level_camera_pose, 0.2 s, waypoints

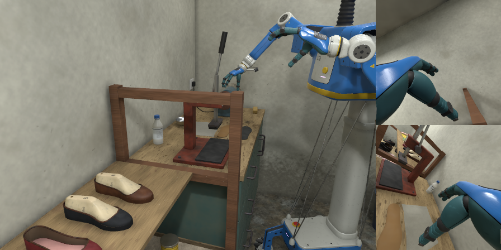R 276 357 1796, -25 95 -17, -81 -30 -50, 96, tips 15 -12 123, 21 106 124, 4 106 125. L 312 69 959, -69 50 53, 63 77 9, 96, tips 15 12 123, 21 -106 124, 4 -106 125. Base. Camera 632, 0 32 95, 100 1 0
R569589699475595483419470450096t500500500i500500500m500500500 L578517490431550553563577509096t500500500i500500500m500500500 B500500500

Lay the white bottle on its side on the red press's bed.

B500492547
